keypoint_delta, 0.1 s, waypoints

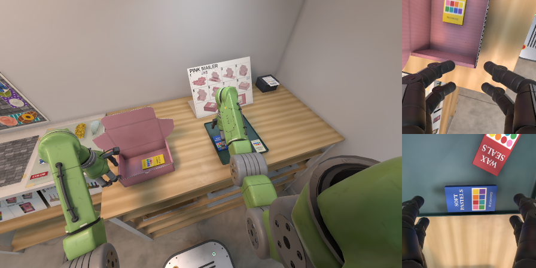R 106 654 537, 0 100 0, 30 0 -95, 126, tips 18 -73 147, 18 73 147, -18 72 146, -18 -73 146. L -347 578 288, 4 98 20, 48 15 -86, 40, tips 18 28 146, 18 -28 147, -18 -28 146, -18 28 147. Base. Head -19 50. Camera 1541, 0 77 64, 100 0 0

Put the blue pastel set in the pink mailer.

R499514498501500496498500504t500505500i500495500m500494500r500505500 L499500500503501496498500503t500501500i500500500m500500500r500500500 B500500500 E500500
